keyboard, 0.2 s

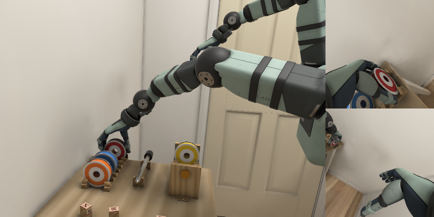R 172 60 992, 0 100 0, -93 0 36, 81, tips 13 -10 103, 18 89 104, 3 90 105, -11 90 102. L -143 338 736, 0 100 0, 99 0 -13, 73, tips 13 6 105, 18 -79 105, 3 -80 105, -10 -74 102. Base. Camera 1186, 1 25 97, 100 -5 0

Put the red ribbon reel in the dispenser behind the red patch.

L> r14 x15
